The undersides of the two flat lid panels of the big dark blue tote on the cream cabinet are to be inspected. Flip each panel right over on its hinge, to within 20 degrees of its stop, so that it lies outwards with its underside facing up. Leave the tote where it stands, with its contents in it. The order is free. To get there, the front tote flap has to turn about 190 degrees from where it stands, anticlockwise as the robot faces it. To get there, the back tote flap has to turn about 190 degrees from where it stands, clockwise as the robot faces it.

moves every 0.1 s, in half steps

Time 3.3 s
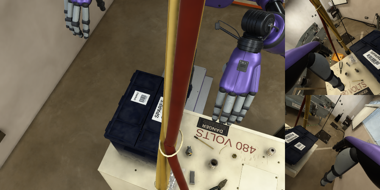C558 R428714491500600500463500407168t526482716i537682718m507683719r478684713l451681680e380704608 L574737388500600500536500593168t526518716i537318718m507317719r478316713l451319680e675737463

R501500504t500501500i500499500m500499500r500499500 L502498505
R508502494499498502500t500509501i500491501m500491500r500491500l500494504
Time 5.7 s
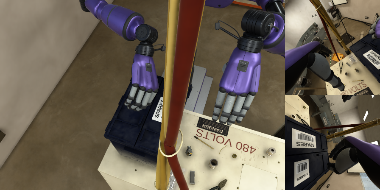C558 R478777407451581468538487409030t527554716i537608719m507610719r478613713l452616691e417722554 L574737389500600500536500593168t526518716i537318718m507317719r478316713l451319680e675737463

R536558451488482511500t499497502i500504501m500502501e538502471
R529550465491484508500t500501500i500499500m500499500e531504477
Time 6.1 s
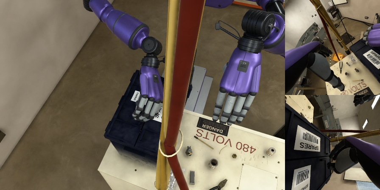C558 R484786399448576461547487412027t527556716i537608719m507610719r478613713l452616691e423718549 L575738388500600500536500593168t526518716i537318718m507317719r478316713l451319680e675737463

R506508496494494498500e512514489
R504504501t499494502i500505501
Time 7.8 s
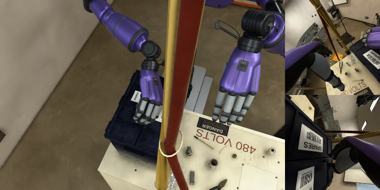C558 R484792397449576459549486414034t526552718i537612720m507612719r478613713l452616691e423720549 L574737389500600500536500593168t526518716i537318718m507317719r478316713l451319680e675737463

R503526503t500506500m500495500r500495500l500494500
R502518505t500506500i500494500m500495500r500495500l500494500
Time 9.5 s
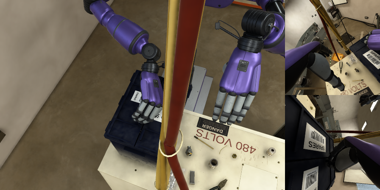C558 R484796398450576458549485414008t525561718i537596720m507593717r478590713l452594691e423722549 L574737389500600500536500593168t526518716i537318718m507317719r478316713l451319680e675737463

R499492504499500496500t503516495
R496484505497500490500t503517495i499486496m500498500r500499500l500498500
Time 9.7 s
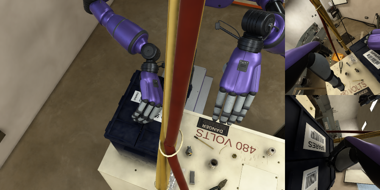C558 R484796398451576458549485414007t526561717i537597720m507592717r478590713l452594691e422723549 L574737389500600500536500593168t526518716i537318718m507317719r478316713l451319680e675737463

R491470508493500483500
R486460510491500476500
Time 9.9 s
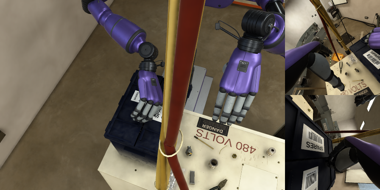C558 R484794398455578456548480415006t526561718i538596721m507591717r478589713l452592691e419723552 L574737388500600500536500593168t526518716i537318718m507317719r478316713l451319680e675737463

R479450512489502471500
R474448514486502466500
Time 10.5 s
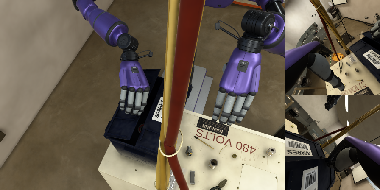C558 R477779401487582444535451420006t526561718i538596721m507591717r478589713l452592691e400733569 L574737389500600500536500593168t526518716i537318718m507317719r478316713l451319680e675737463

R457460521485502463500
R455464521486502466500
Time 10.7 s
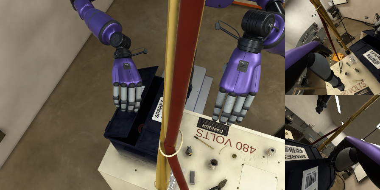C558 R473774402498580439528442423006t525561718i538595721m507591717r478589713l452592691e395739576 L574737389500600500536500593168t526518716i537318718m507317719r478316713l451319680e675737463

R454470522487502464500
R452474522487502464500
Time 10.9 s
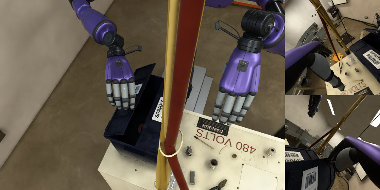C558 R468770404508576436519435426006t525561718i538596721m507591717r478589713l452592691e391745582 L574737389500600500536500593168t526518716i537318718m507317719r478316713l451319680e675737463

R452478522487502464500
R450482523487502464500
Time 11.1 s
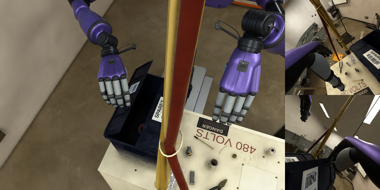C558 R464768406518571432510430429006t525561718i538595721m507591717r478589713l452592691e388752589 L574737389500600500536500593168t526518716i537318718m507317719r478316713l451319680e675737463

R449486525485500463500
R447490524484502465500
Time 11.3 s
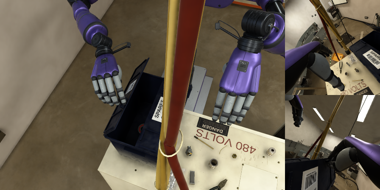C558 R459765408528564429500426433006t525561717i538595721m507591717r478589713l452592691e387760595 L574737389500600500536500593168t526518716i537318718m507317719r478316713l451319680e675737463

R447494524485502463500
R449498525485502463500t505517496i498486495
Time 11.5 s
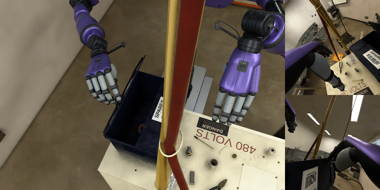C558 R455764409534558426493423436006t525561718i538595721m507591717r478589713l452592691e387770600 L574737389500600500536500593168t526518716i537318718m507317719r478316713l451319680e675737463

R449504525485502463500
R452508524487502464500
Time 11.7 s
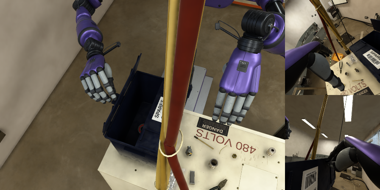C558 R448764412543547423480422441006t525561718i537596721m507591717r478589713l452592691e390781605 L574737388501600500536500593168t526518716i537318718m507317719r478316713l451319680e675737463

R452512524487502464500
R452516522485502463500t504513496i499488496 L499498504t500497501i500503501m500503500r500503500l500502501
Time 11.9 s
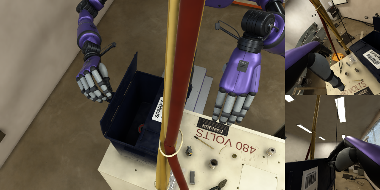C558 R443764414548537421470422445006t525561718i537596721m507591717r478589713l452592691e393790608 L574737389500600500536500593168t526518716i537318718m507317719r478316713l451319680e675737463

R452520522485502463500t502505499i499495499e554578497 L484504503496504499500t500489501i500511501m500512500r500512500l500508504
R452524522486502461500t500499500i500501500m500501500r500501500l500501500e546560495 L461512502491510495500t500489501i500512501m500512500r500512500l500508504
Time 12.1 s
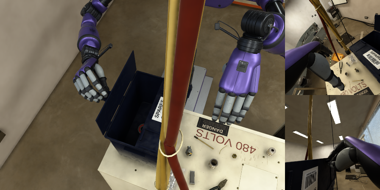C558 R438765416553526419460424449006t525561718i538596721m507591717r478589713l452592691e397799611 L573738388501600500537500593166t526514717i537323720m507322719r478321713l451323682e674737463

R455528521486502461500t500498500i500502500m500502500r500502500l500502500e537544491 L434524501487516494500t500488500i500511500m500512500r500512500
R457532519487502464500t501497500i500505500m500504500r500504500l500504500e532536486 L415532501484518490500t500489500i500510500m500512500r500512500
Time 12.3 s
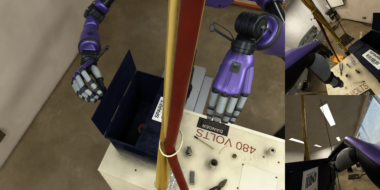C558 R432767418556514418449428453009t524559718i538598721m507592717r478589713l452592691e401804614 L567740388503600496542502590149t526506718i537331720m507330719r478329713l451327684e671738463

R463530517489502471500t501496500i500504500m500505500r500505500l500505500e529526483 L404540497480522489500t500488500i500511500m500512500r500512500l501502501
R470528515491502476500t502490499i500518500m500514501r500516500l500517500e522516478 L396542496478524490500t500487500i500510500m500512500r500512500
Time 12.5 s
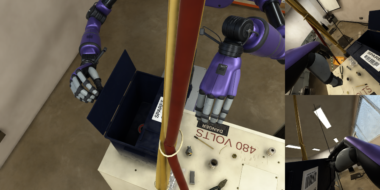C558 R427770420556505417441432456014t525557718i537600721m507594717r478592713l452595691e403808615 L557745386508599490550505587133t527498718i537339720m507339719r478338713l451328684e665739462

R472520514494502481500t501485499i500518498m500524502r500523501l500522501 L395546498477526492500t500488500i500510500m500512500r500512500l500503501
R471518516496500486500t501480499i499517499m500533502r500527500l500528501 L398548497475526492500t500488500i500511500m500512500r500512500l500503502
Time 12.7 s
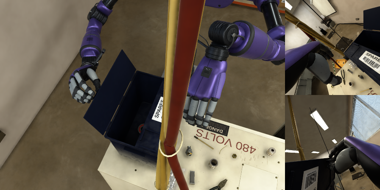C558 R424772422556498417436435458034t526549717i537613721m507607718r478606713l452609691e405810616 L546750385511598482558508581119t526490718i537345720m507346719r478345713l452330685e658740462

R464510519t500477500i499520499m501536500r500526500l500521501 L398548497475526493500t500489500i500511500m500512500r500512500l500503502
R460508524t501471500i500525499m500526499r500528499l501521500 L397550499477526494500t500490500i500511500m500512500r500512500l500509504
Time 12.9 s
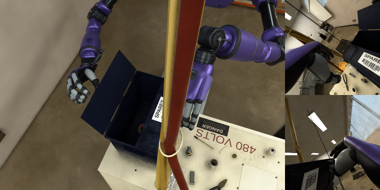C558 R420773423556495417434437459065t525536717i537623720m507630719r478623713l452626692e403809618 L535755383514596474566511575104t526483718i537352720m507354719r478353713l451331686e652742463

R461512529502500501500t502470499i500525499m500518500r500520500l500526499 L399552499477528494500t500491500i500511500m500512500r500512500l500507503
R462522531503500503500t502473499r500516500 L401554498476528496500t500491500i500512500m500512500r500512500l500511503e444532510
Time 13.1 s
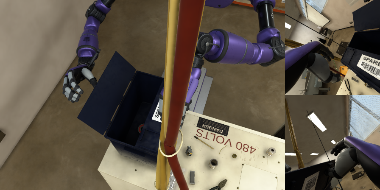C558 R415774426555496417434437459101t525516717i537641719m507644718r478640713l452641692e400807621 L524760382516593466573512567090t526477718i537359720m507362719r478361713l452340690e645744463

R469538529t502482499m500503501 L404558497476526496500t500491500i500512500m500512500r500512500l500512501e447528512
R475548525t502492499 L406562497476526496500t500492500i500513500m500512500r500512500l500512501e444536515
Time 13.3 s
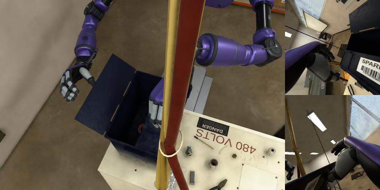C558 R410778429555497417435436459120t525502716i537648719m507648719r478647713l452652691e398805624 L514766380516590458579513559077t526471718i537367720m507370719r478369713l452348692e640745464

R487562519501498503500t502499500 L406564497477528494500t500492500i500513500m500512500r500512500l500507499e443542519
R494564517t502504501 L410566497477528494500t500491500i500513500m500512500r500512500l500509499e443538519
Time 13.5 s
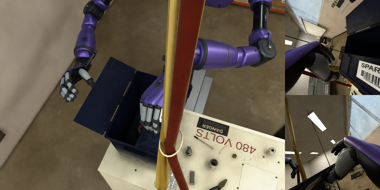C558 R409783431555497417435436459122t525499716i537648719m507648719r478648713l452652691e397805625 L506771379516587453584514553067t526468718i536374720m507375719r478375713l452354692e634748466

R503562516502498501500t502506501 L420560498478526497500t500491500i500513500m500511500r500511500l500510500e452534517
R508558513t503508501 L432554502479524499500t500490500i500507500m500505500r500505500l500511500
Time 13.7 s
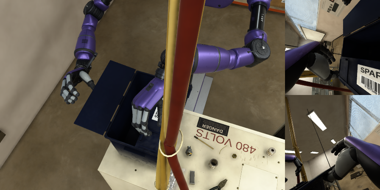C558 R408792432556498417436435459119t525502717i537648719m507647719r478648713l452652691e398806626 L494780377515581444590513542050t526461718i537384720m507385719r478384713l452361691e629749467

R514550509504500501500t503508501 L453542503485520501500t500490500i500504500m500503500r500503500l500511500
R514542507t503508501 L468530502489516502500t500490500l500511500
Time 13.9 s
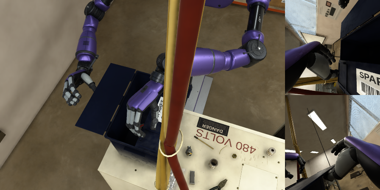C558 R409798433556499417437435459114t526507717i537648719m507647719r478648713l452652691e399807626 L488785377513578439593513535041t527454718i536387720m507387719r478386713l452368691e626752468

R513532505t502507501 L483516501492510504500t500496499i500505499m500503499l500515500
R512526502t502505500 L490508505495506502500t500499500i500501500m500501500l500501500
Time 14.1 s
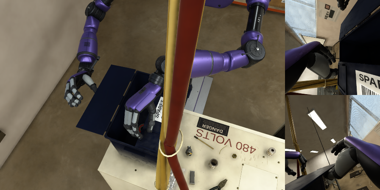C558 R410802433556499417437435458110t527512718i537648719m507647719r478648713l452652691e400809626 L486787376511576436594514532035t527449718i536389720m507388719r478387713l452376691e626753469

R508514503 L496502505t500497499i500502499m500501500l500506500
Rt501502500 Lt500489497i500504498m500502499l500505500
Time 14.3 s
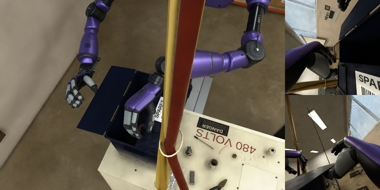C558 R410804433556499417437435458107t528514718i537648719m507647719r478648713l452652691e400809626 L485788376510576435594514531034t527450717i536390719m507389719r478387713l452377691e626754469

Lt499500500i500499500m499500500l500507500
Lt500498500i500501500m500501500
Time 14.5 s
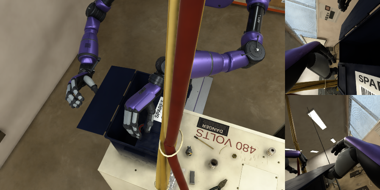C558 R410804433556499417437435458107t528515718i537648719m507647719r478648713l452652691e400809626 L485788376509576435594515530026t527443716i536392718m507390718r478387713l452383691e626754469

Lt501496500i500502500m500502500
Rt500499500 L501498504t500502501i500498500m500499500
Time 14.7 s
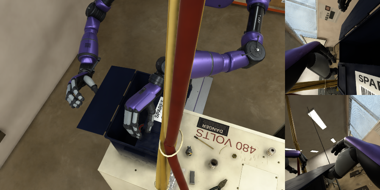C558 R410804433556500417437435458107t528515718i537648719m507647719r478648713l452652691e400809626 L485788376509576435594515530029t526446717i536391719m507390719r478387713l452384691e626754469

R503498503500500500500t499499500
L501496509i500496501
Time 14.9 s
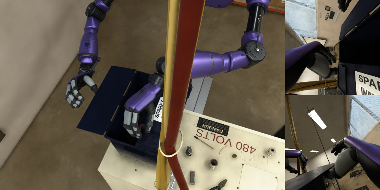C558 R410804433556500417437435458107t527514718i537648719m507647719r478648713l452652691e400809626 L485788376509576435594515530030t526446717i537390719m507389719r478387713l452384691e626755469

Rt499499500
hold
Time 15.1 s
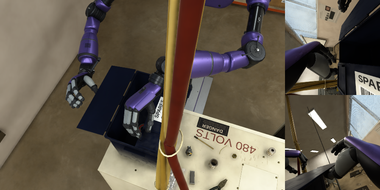C558 R411804433556500417437435458108t527514718i537648719m507647719r478648713l452652691e400809626 L485787377509576435594515530033t526448718i537389719m507389719r478387713l452384691e626755469

hold
Rt500499500
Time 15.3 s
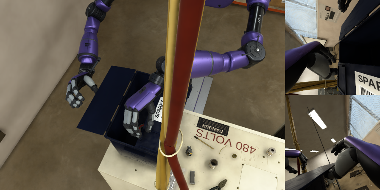C558 R411804433556500417437435458108t526513718i537648719m507647719r478648713l452652691e400809626 L485787377509576435594515530033t526448718i537389719m507389719r478387713l452384691e626755469

R499502504 L501500503
R496512505 L502510501
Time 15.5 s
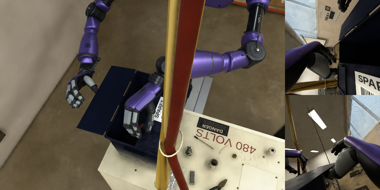C558 R410804433556500417437435458108t526513718i537648719m507647719r478648713l452652691e400809626 L485788377509576435594515530033t526448718i537389719m507389719r478387713l452384691e626755469

R490524511t500501500 L500522500
R480532523t500503500 L500532500500502500500
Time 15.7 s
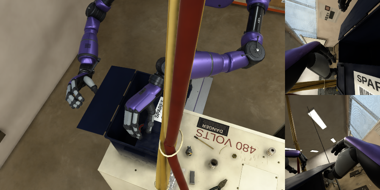C558 R410807434556500417437435458108t526513718i537648719m507647719r478648713l452652691e400809625 L485790376509576436594515531033t526448718i536389719m507389719r478387713l452384691e626756469

R464532536 L499530502t500495500i500505500m500504500r500505500l500506500
R449522557 L501522504
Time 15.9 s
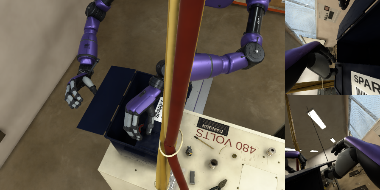C558 R406811437556500417437435458106t526515718i537648719m507647719r478648713l452652691e400809628 L485794376509576436594514530032t526447718i536390720m507389719r478388713l452385691e626758469

R439510574 L500514506t500495500i500505500m500504500r500505500l500506500
R436498588 Lt500496500i500505500m500505500r500505500l500506500
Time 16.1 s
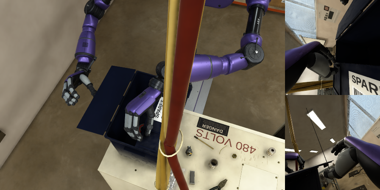C558 R401812442555499417436435458106t526516718i537648719m507647719r478648713l452652691e397807633 L484795376509576435594515530025t526444718i536393720m507392719r478392713l452389691e626759470

R439490591 Lt500496500i500505500r500505500l500506500
R443482586 L503498503t500496500i500506500m500505500r500505500l500506500
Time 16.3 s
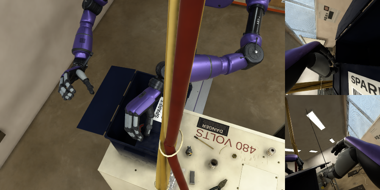C558 R392811454555500416436435458106t526516718i537648719m507647719r478648713l452652691e393803642 L484796376509576435594515530018t526441718i536397720m507396719r478396713l451394691e626759470

R451480574 Lt500496500i500506500m500505500r500505500l500506500
R467484554 Lt500501500i500503500m500505500r500505500l500506500
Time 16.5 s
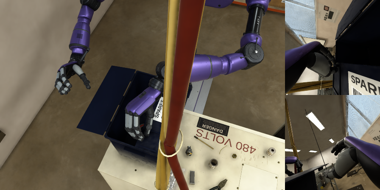C558 R388810460555500416436435458106t526516718i537648719m507647719r478648713l452652691e390799649 L484796376509576435594514530015t526439718i537399720m507398719r478398713l451396691e626759470

R482488534 L501500503i500500499m500505500r500505500l501506500
R493494514 Li500500499m500505500r500505500l501505500
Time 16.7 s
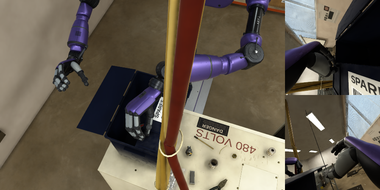C558 R384809465555501417437435458106t526516718i537648719m507647719r478648713l452652691e388797651 L484796376509576435594515530014t526440718i537400720m507402719r478402713l451401692e626759470

Lm500505500r500505500
Lm500505500r500504500
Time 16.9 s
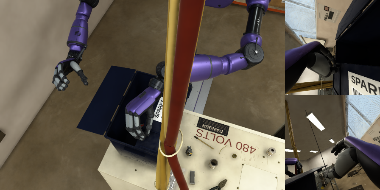C558 R384808466555500417437435458106t526516718i537648719m507647719r478648713l452652691e388796651 L484796376508576435594515530013t526441718i537399719m507403719r478404713l452404692e626759470

Lt500497500i500501500m500499500r500501500l500499500
Lt501491498i500504499m500499499
